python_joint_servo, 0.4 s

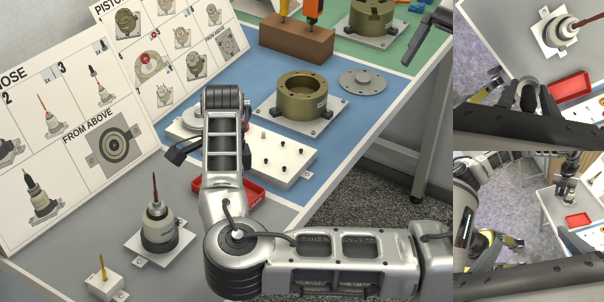R joints 76 47 -28 131 -61 86 -2, 275 -78 1196, 3 74 -67, 100 2 6, 110. L joints 88 45 -82 92 -91 97 101, 483 222 985, 0 0 -100, 80 -60 0, 42. Torso joints 409. Camera -112 851 1815, 53 -56 -64, -73 -68 -1
right.servo_j([1.330, 0.815, -0.492, 2.280, -1.062, 1.506, -0.035])
right.gripper.move(0.110)
left.servo_j([1.540, 0.783, -1.425, 1.609, -1.586, 1.698, 1.755])
left.gripper.move(0.042)
torso.move(0.409)

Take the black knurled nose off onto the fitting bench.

right.servo_j([1.329, 0.816, -0.491, 2.282, -1.063, 1.505, -0.035])
left.servo_j([1.366, 0.779, -1.482, 1.593, -1.716, 1.519, 1.094])
left.gripper.move(0.030)
torso.move(0.410)
